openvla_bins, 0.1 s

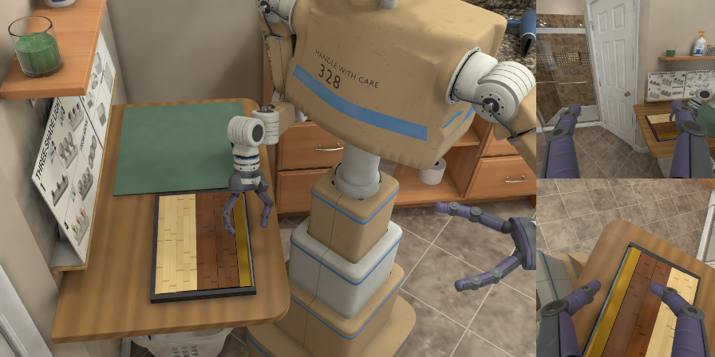R -50 115 1300, 0 95 30, -87 15 -47, 70, tips 0 -44 145, 0 43 146. L 287 101 828, -100 3 5, 2 -72 69, 126, tips 0 75 146, 0 -74 147. Base. Camera 1119, 1 -71 -71

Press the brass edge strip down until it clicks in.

done
